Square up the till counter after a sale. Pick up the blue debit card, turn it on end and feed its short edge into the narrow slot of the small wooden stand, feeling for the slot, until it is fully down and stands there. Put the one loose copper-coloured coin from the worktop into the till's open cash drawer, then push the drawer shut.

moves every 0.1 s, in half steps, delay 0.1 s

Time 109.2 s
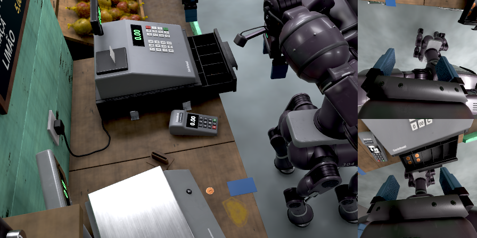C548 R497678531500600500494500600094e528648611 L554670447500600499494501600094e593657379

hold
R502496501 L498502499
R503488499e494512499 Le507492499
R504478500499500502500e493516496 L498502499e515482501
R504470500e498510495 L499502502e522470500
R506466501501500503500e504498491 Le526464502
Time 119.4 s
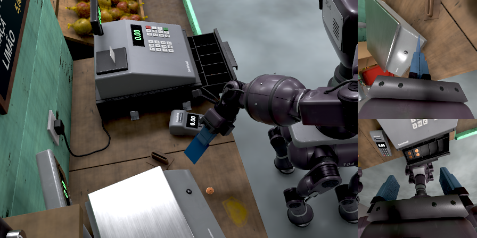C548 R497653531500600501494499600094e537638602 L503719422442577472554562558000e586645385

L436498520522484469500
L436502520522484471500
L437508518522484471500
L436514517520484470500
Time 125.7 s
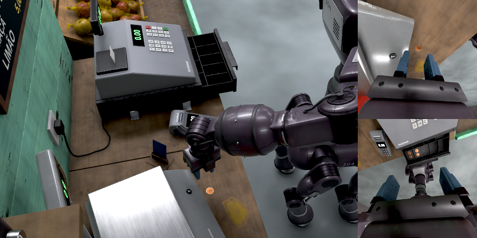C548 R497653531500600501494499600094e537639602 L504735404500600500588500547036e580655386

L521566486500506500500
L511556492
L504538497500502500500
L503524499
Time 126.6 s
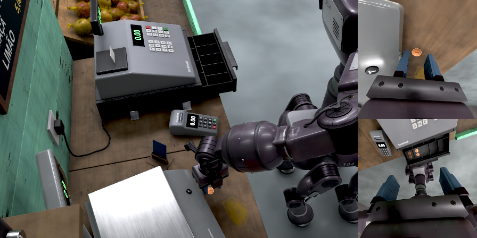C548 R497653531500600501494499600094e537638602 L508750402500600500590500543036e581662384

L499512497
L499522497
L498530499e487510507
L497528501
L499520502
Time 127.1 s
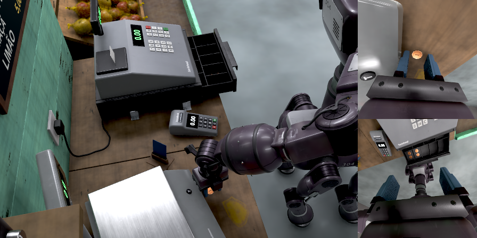C548 R497653531500600501494499600094e537639602 L508754401500600501590500543036e580664385

L503516499
hold
L498506499
hold
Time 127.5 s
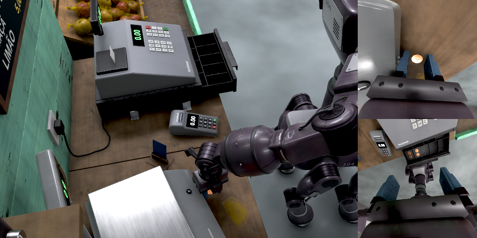C548 R497653531500600501494499600094e537638602 L508756401500600501590500543036e579665386

L498506499500500500464
hold
hold
hold
hold
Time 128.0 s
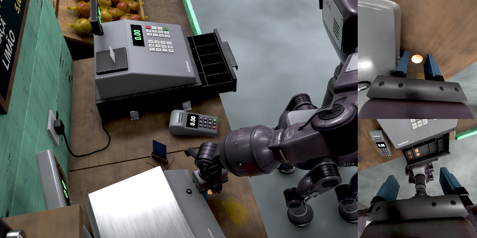C548 R497653531500600501494499600094e537639602 L508756401500600500590500543033e579665386

hold
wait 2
L500494500
L500480504
L499452511500502500500
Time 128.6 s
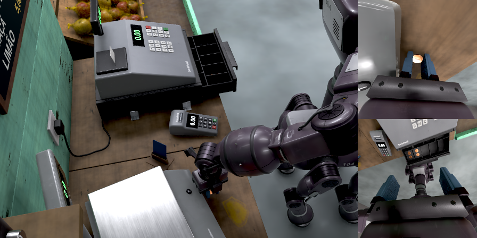C548 R497653531500600501494499600094e537639602 L508756401500600500590500544022e579665386

L501426521500502500500
L503408530500502500500
L503402542500504500500e517452497
L508410560e510452503
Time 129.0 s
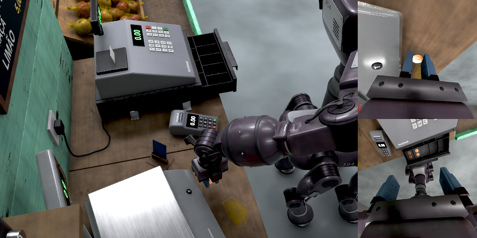C548 R497653531500600501494499600094e537638602 L508743405500600500591500542022e582659384

L511422575501504498500e501462507
L517446591501506498500e489474512
L516464602500508500500
L521484609500506500500
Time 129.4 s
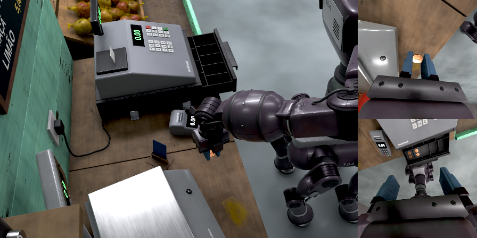C548 R497653531500600501494499600094e538638602 L510727419500600500592500540022e583650386

L520494611501506498500
L522500612503506499500e456496534
L522500612503506499500
L522500612500506500500
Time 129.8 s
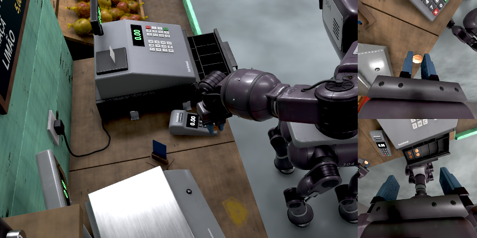C548 R497653531500600501494499600094e537638602 L513725442500600500594500535022e576649391

L520500611500506500500
L520500611500506500500e446500554
L520502611501506498500e445498560
L518502612500506500500e444500566
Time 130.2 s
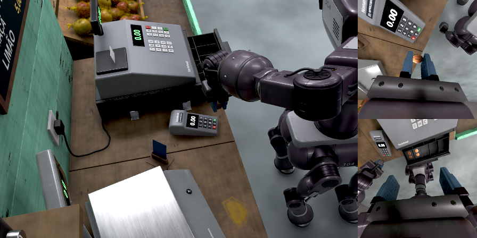C548 R497653531500600501494499600094e537638602 L517725465500600500595500532022e565649400

L515502613500506500500e443504572
L508502614502506501500e445506578
L502504613503506499500e446508585
L497506613500506500500
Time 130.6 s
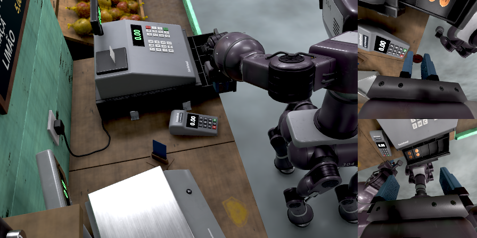C548 R497653531500600501494499600094e538638602 L520725488500600500596500528022e554650414

L493506613500506500500
L488506613
L487508610500504500500e465516601
L487514610500506500500e470516604
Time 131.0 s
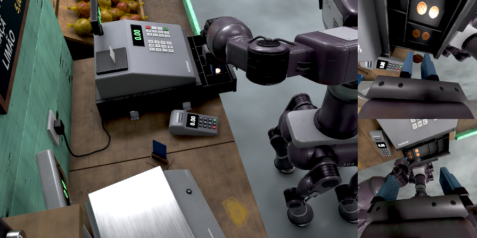C548 R497653531500600501494499600094e537638602 L518726511500600500597500524022e544653433

L486520607502506501500e476522602
L487526597502506501500e483528592
L488530581
L490528564
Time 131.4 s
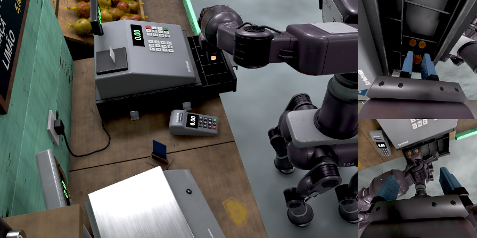C548 R497653531500600501494499600094e537638602 L515730532500600500598500520022e538657454

L493526550502502501500
L495520533
L497514519
hold
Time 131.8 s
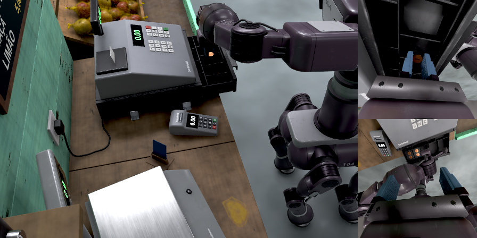C548 R497653531500600501494499600094e537638602 L513736543500600501598500519022e537662465

hold
L500500500
hold
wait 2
L496512498
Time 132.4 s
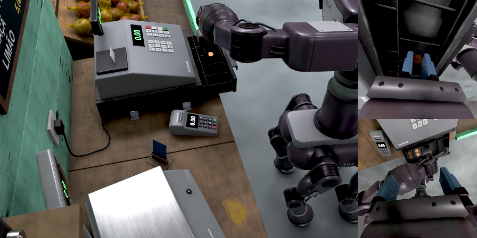C548 R497653531500600501494499600094e537638602 L513736544500600501598500519022e537663466

L493526496
L493544496
L495554497e499526511
L498554499
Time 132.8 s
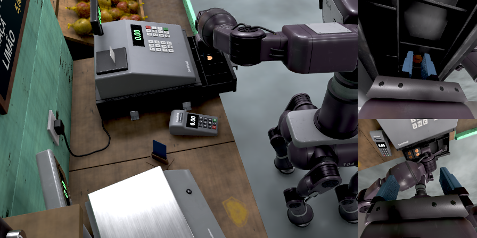C548 R497653531500600501494499600094e537638602 L512742544500600501598500518022e537666466

L498540499
L500528500
L500518500500502500510
L500508500500502500508
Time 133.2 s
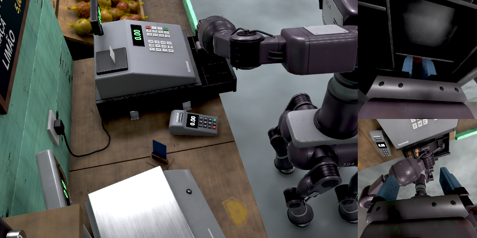C548 R497653531500600501494499600094e537638602 L511750543500600501598500518022e537671468

L500502500
hold
hold
hold
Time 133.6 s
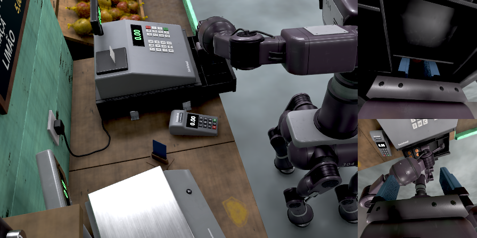C548 R497653531500600501494499600094e537638602 L511751543500600501598500518032e537672468

hold
hold
hold
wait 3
L500488500
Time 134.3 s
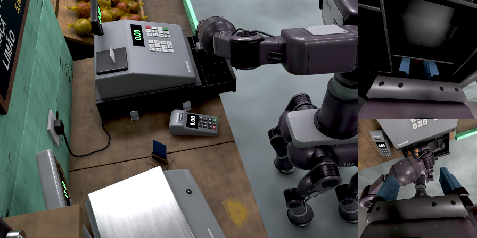C548 R497653531500600501494499600094e537638602 L511751543500600501598500518030e537672468

L500472500
L498442499499500502500
L503422499497500505500
L521410504497500514500e504424491
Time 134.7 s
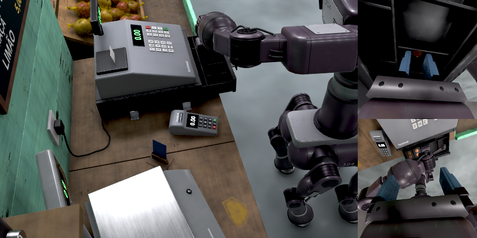C548 R497653531500600501494499600094e537638602 L511743543499600500598501518030e537668467

L543416508496500521470e507416499
L574444513495500522500
L596478515496500521500
L606502515496500521500
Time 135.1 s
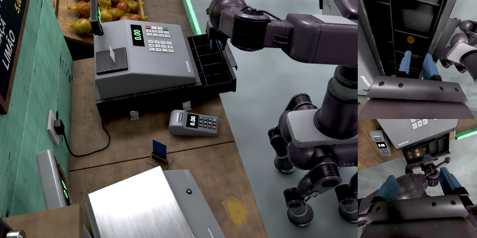C548 R497653531500600501494499600094e538638602 L522729545485599498597515518028e538653466

L604514516496500521500
L586540512495500522500e507494557
L559564507496500521500e506516564
L521568502496500516500
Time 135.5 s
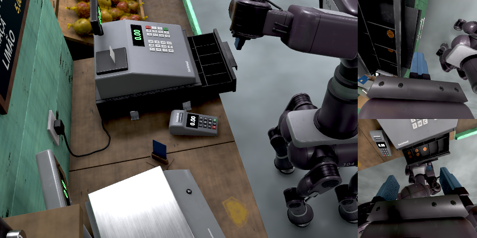C548 R497653531500600501494499600094e537638602 L541734548469595495594531517000e540649475

L489554499497498510500
L469530495499498506500
L461512494
L451502491
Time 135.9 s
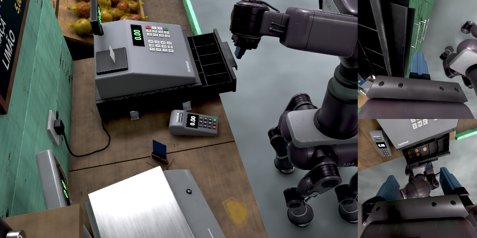C548 R497653531500600501494499600094e537638602 L539743548463593494591538517000e539654481

L442500491
L423500488
L415500486e496502478
L415500486e496502480
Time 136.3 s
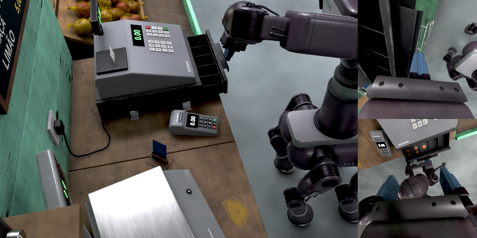C548 R497653531500600501494499600094e537638602 L526743546463593494591537517000e539655476

L425500489e498504486
L442500491
L456500494
L467500495
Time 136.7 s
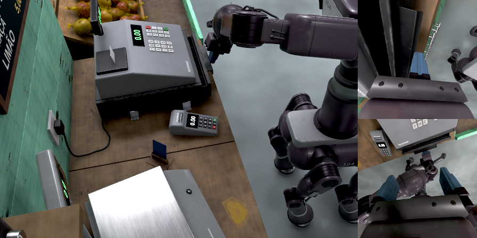C548 R497653531500600501494499600094e538638602 L513743544463593494591537517000e538656473

L471500495
L478500495
L481500497
hold
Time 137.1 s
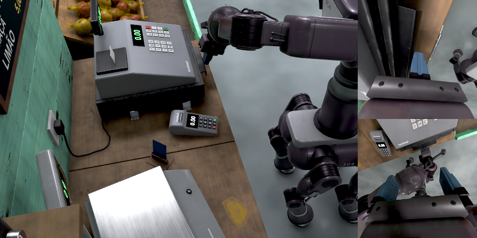C548 R497653531500600501494499600094e537638602 L507743542463593494591537517000e538658472

hold
hold
hold
L504496502
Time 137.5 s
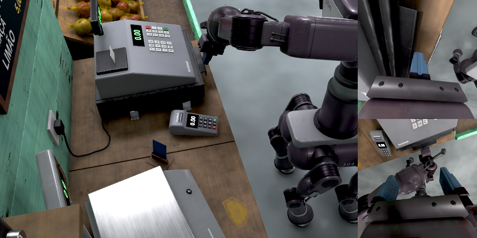C548 R497653531500600501494499600094e537638602 L507743542464593494591537517000e538658472

L516488504501502503540
L539476506500502500540
L558464509500500500540e506462505
L563458512500500500540
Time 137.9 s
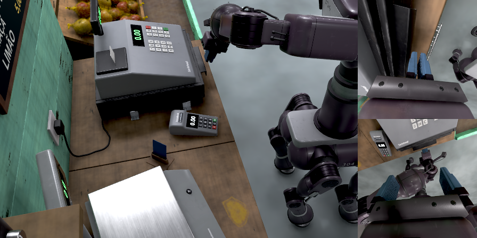C548 R497653531500600501494499600094e537638602 L512740543463593494591537516014e538656471

L560458510500500500539
L548464506
L536470505
L525478504
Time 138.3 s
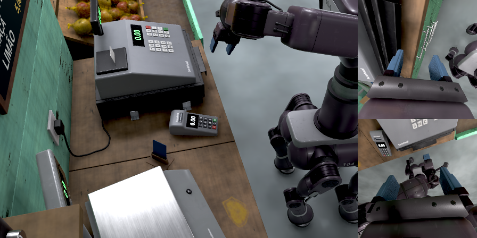C548 R497653531500600501494499600094e538638602 L523732545463593494591538517060e540648472

L516486504
hold
L502500501
hold
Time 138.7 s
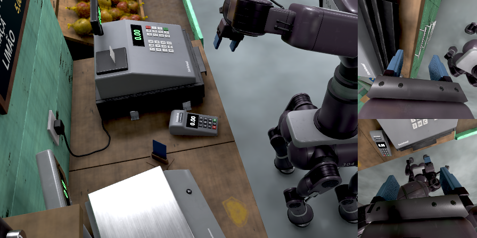C548 R497653531500600501494499600094e538638602 L526729546463593494591538517060e540646473

hold
hold
hold
hold
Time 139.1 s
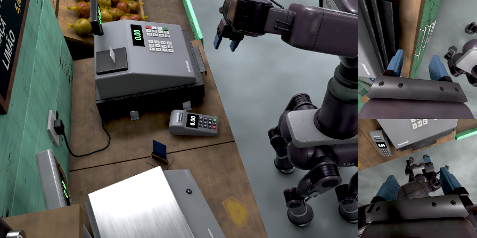C548 R497653531500600501494499600094e538638602 L526729546463593494591537517060e540646473

hold
hold
hold
hold
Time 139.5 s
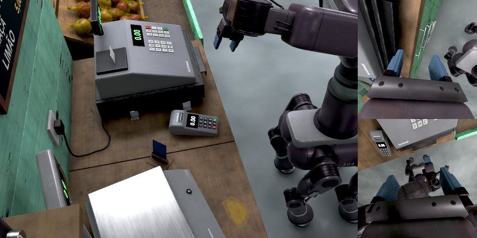C548 R497653531500600501494499600094e538638602 L526729546463593494591537517060e540646473

done
